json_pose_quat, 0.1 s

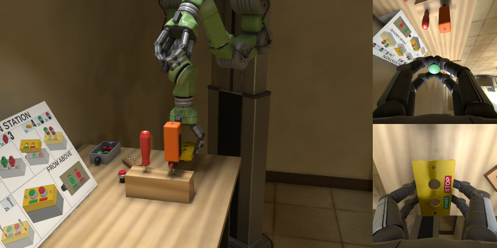R 429 219 74, 1 3 -100, 56 -83 -2, 62, tips 18 -39 146, 18 39 146, -18 39 146, -18 -39 146. L 562 293 389, 62 16 -77, -28 96 -3, 0, tips 19 4 146, 18 -9 146, -18 -9 146, -18 6 146. Base. Camera 1309 1132 579, -66 -68 -31, -72 70 0
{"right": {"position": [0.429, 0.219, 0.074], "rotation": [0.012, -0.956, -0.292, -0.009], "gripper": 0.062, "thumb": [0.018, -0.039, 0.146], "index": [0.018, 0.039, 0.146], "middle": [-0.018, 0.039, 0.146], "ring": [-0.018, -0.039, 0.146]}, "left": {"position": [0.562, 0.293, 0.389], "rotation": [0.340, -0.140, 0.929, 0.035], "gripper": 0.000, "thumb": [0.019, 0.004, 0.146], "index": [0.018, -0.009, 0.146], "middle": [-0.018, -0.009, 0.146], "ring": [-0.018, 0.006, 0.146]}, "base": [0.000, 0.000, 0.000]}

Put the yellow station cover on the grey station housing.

{"right": {"position": [0.442, 0.199, 0.100], "rotation": [0.037, -0.984, -0.173, -0.034], "gripper": 0.047, "thumb": [0.018, -0.016, 0.141], "index": [0.018, 0.005, 0.137], "middle": [-0.018, 0.005, 0.137], "ring": [-0.018, -0.004, 0.137]}, "left": {"rotation": [0.340, -0.140, 0.929, 0.036], "thumb": [0.019, -0.003, 0.142], "index": [0.018, 0.002, 0.141], "middle": [-0.018, 0.003, 0.140], "ring": [-0.018, -0.006, 0.140]}}
